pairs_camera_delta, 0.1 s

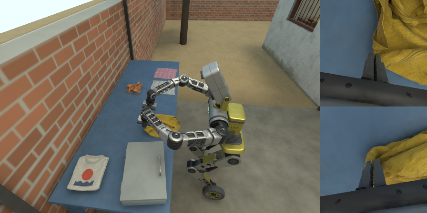R -105 67 1396, -19 78 60, 98 21 3, 4. L -122 159 1281, -14 56 82, 98 21 2, 2. Base. Camera 1013, -1 -76 -65

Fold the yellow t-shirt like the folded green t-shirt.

R: position x=-15 y=+3 z=+5 rotation rx=-0.1 ry=-1.5 rz=+1.8 grip=-4 | L: position x=-15 y=+3 z=+5 rotation rx=+0.3 ry=-1.9 rz=+1.7 grip=+1 | base forward=+0 left=+0 turn_left=+0.0
